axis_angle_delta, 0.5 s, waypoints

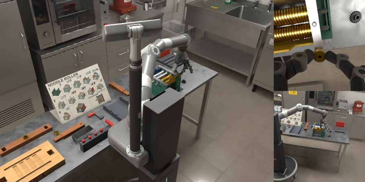R 311 -683 1024, 0 0 -100, -21 -98 0, 20, tips 0 -22 175, 30 105 172, 0 21 177, -30 99 175. Base. Camera -694 771 2115, 58 -57 -59, -70 -72 1

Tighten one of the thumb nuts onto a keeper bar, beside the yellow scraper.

position: -0.1 0.1 0.0; rotation: 0.00 0.00 -1.00 59.6; gripper: 0.6; thumb: 0.0 0.6 -0.2; index: 0.0 0.1 0.0; middle: 0.0 -1.3 -0.5; ring: 0.0 -0.2 0.0
base: 0.0 0.0 0.0
